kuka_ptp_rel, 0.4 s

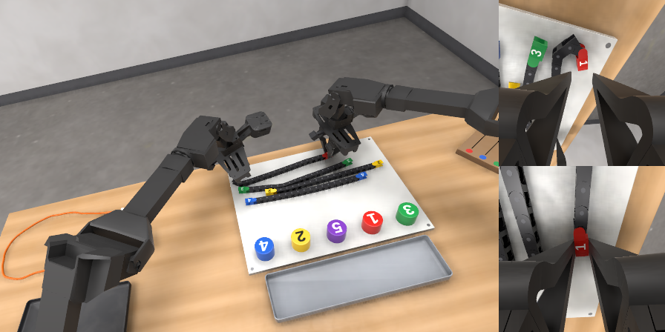R joints 34 48 53 -3 74 120, 544 -158 16, 11 1 -99, 99 8 11, 12. L joints 38 49 47 2 63 -46, 561 77 46, 26 -23 -94, 96 16 23, 21. Camera 1 141 635, 68 -11 -72, -29 -95 -13

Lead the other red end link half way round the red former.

R: GRIP(9.0)
L: PTP_REL {A1 0.43, A2 3.52, A3 -4.27, A4 -2.82, A5 2.00, A6 8.54}
